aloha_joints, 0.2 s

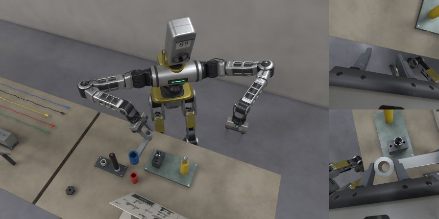R joints 109 87 -102 138 -82 61 -4, 344 -213 187, 32 46 -83, 82 -58 -1, 46. L joints 124 61 -123 115 -83 62 18, 453 237 172, 29 -18 -94, -54 -84 0, 62. Torso joints 378. Base. Camera 1097 -229 1367, -61 9 -79, 17 99 -2
[2.156, 1.067, -2.149, 2.006, -1.449, 1.077, 0.306, 0.56, 1.907, 1.526, -1.783, 2.416, -1.423, 1.057, -0.072, 0.42, 0.378, 0.000, 0.000, 0.000]

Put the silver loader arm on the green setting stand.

[2.157, 1.069, -2.149, 2.007, -1.449, 1.077, 0.304, 0.56, 1.927, 1.347, -1.742, 2.449, -1.660, 1.082, 0.494, 0.32, 0.378, 0.000, 0.000, 0.000]
